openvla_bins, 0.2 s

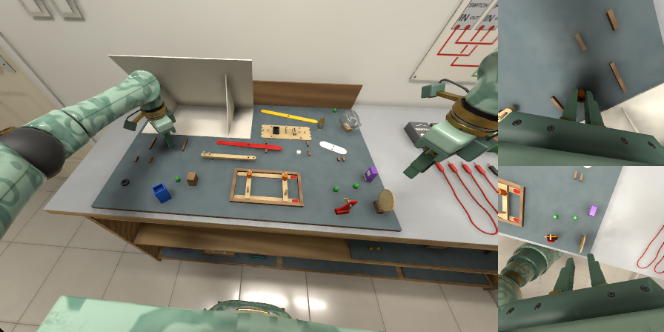R 359 6 406, 0 62 78, 90 -34 27, 25. L -283 -83 679, 1 62 78, -65 -59 48, 14. Base. Camera 511, 0 -62 -78

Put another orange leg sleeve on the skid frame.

128 128 128 128 128 128 58 133 125 118 128 131 132 0 128 128 128
